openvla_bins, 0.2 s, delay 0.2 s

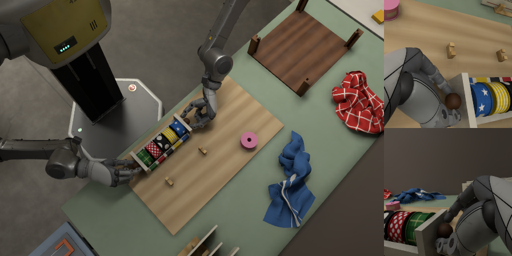R -193 129 1055, 76 -10 65, 62 43 -66, 16, tips 15 27 134, 17 73 135, 7 47 79, -10 43 70. L -14 -27 1118, -79 47 40, -59 -77 -26, 16, tips 15 -28 134, 16 -73 135, 7 -47 80, -11 -43 71. Base. Camera 1093, 0 -35 -94

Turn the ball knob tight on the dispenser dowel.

128 128 128 126 130 126 38 128 128 128 128 128 128 128 128 128 128 128 128 128 128 128 129 126 128 39 128 128 128 128 128 128 128 128 128 128 128 128 128 128 128
